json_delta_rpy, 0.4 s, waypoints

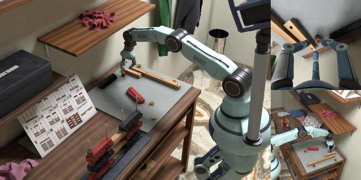R 599 -417 94, 17 -11 -98, 99 6 16, 37, tips 0 -26 147, 23 13 146, -23 13 147. Base. Camera 287 1344 1289, 11 -78 -61, -99 -14 -1

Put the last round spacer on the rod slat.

{"arm": {"position": {"x": 13.5, "y": -8.5, "z": 0.1}, "rotation": {"roll": -0.6, "pitch": -1.3, "yaw": 0.0}, "thumb": {"thumb_x": 0.0, "thumb_y": -0.1, "thumb_z": 0.0}, "index": {"index_x": 0.4, "index_y": -0.2, "index_z": 0.1}, "middle": {"middle_x": -1.0, "middle_y": 0.3, "middle_z": 0.1}}}
